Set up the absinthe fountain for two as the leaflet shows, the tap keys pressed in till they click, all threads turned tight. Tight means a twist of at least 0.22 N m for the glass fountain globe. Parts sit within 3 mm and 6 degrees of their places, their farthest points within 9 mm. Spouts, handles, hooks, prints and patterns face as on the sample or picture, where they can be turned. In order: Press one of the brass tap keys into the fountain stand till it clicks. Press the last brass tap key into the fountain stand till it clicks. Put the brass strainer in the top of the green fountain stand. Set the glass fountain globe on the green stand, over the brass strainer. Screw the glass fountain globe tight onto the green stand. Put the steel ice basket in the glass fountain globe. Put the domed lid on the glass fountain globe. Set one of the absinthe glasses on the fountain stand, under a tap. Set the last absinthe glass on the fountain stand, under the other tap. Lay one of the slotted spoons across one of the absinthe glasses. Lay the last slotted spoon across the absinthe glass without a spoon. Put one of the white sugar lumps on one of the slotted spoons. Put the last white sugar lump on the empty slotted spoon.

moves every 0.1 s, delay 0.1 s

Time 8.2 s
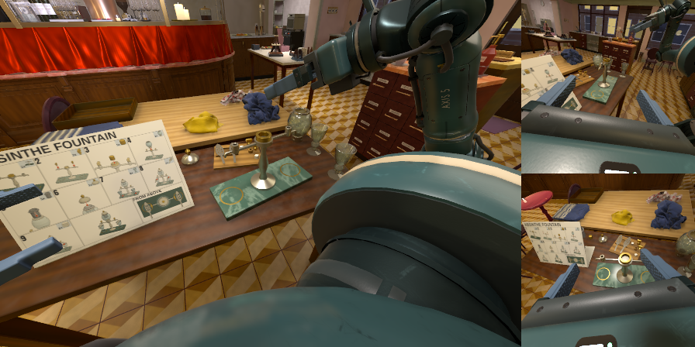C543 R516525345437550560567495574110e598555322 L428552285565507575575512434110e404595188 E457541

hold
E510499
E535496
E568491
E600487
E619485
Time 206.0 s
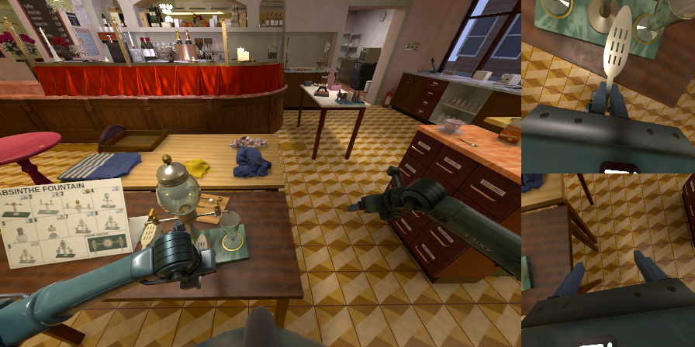C537 R591612355496581558600499508089e627575256 L468627311494596528598500521009e399589271 E500536

L539495523500501500500e530485543
L533499520e525485533
L522501514e517488522
L514501509500501499500e510492513
L506500504
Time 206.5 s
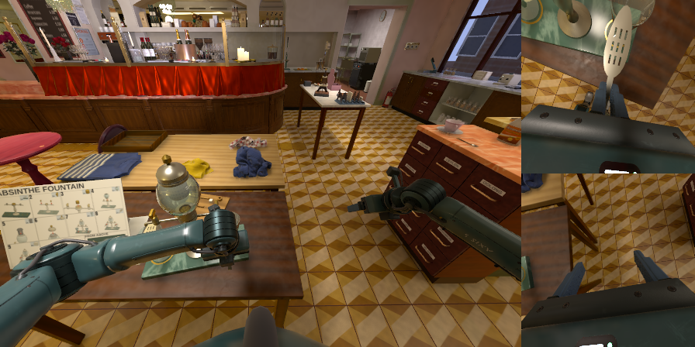C537 R591612355496581558600500508089e627575256 L481627319495596528598500519009e411583288 E500536

hold
L500500500
hold
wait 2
L499501505
L498502511
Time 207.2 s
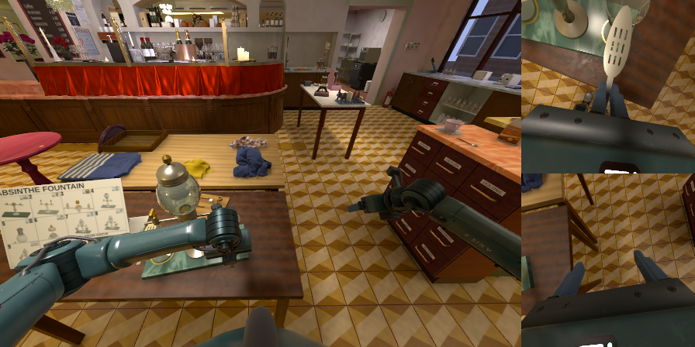C537 R591612355496581558600500508089e627575256 L481627321495596528598499519009e411583288 E500536

L496503518501500501500
L495504523
L495504525
L496504523
L497503520
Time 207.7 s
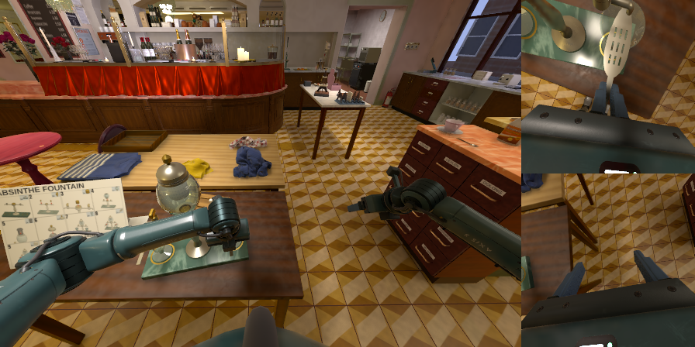C537 R591612355496581558600499508089e627575256 L479630332494596528598500519009e412581289 E500536

L497501517
L497501512
L498503508
L499504504
L500504501500500500513
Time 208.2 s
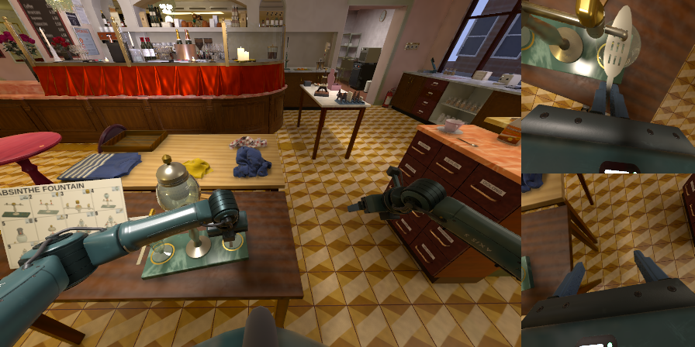C537 R591612355496581558600500508089e627575256 L477631338494596528598500519009e413580290 E500536

hold
hold
L500501500
L500500499
L500497498
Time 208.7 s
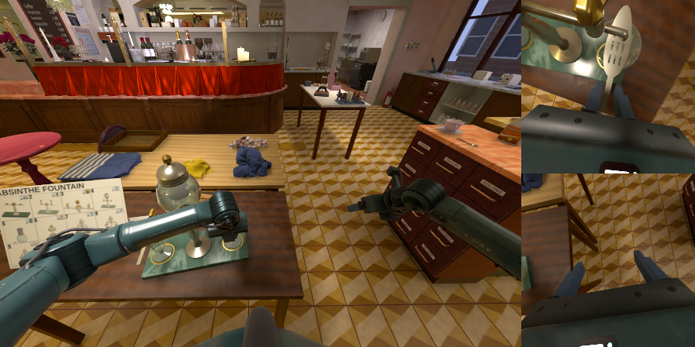C537 R591612355496581558600500508089e627575256 L478631337494596528598500519022e413581290 E500536

L501493496
L502487492
L502484489
L502486491
L501491494
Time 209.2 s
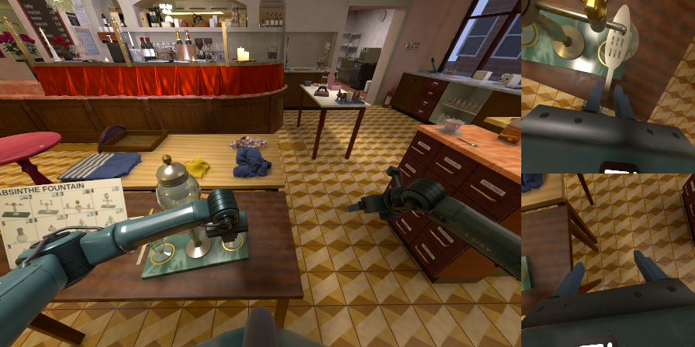C537 R591612355496581558600500508089e627575256 L478625333494596529598500519022e412579291 E500536

L501495497
hold
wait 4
L501501500
hold
hold
